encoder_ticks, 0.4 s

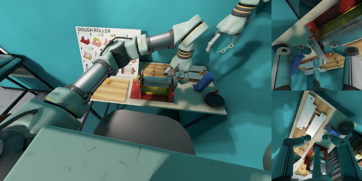R joints 117 29 -122 52 -96 111 -23, 623 -318 231, 0 0 -100, -100 -6 0, 36, tips 0 -26 147, 23 13 146, -23 13 147. L joints 85 -7 -72 79 -141 123 132, 466 -150 130, 0 -13 -99, -3 99 -13, 35, tips 0 28 133, 20 -13 132, -20 -13 132. Torso joints 306. Base. Camera 98 10 510, 56 10 -83, 18 -98 0
3384,2376,657,2638,952,3310,1791,36,0,-26,147,23,13,146,-23,13,147,3018,1972,1228,2942,446,3450,3554,35,0,28,133,20,-13,132,-20,-13,132,306,0,0,2048

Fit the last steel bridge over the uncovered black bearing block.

3384,2375,657,2638,951,3310,1791,37,0,-26,146,23,13,147,-23,13,147,3049,2079,1247,3062,476,3503,3575,38,0,28,133,23,-14,132,-23,-13,132,306,0,0,2048
